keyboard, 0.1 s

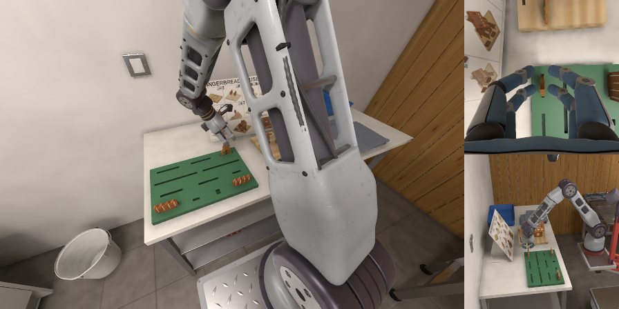R -16 423 548, 46 87 19, 38 1 -92, 19, tips 19 -18 147, 18 18 147, -18 18 147, -18 -18 147. Base. Camera 531, 0 69 72, 100 0 0

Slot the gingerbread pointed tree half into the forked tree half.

> f1 x1
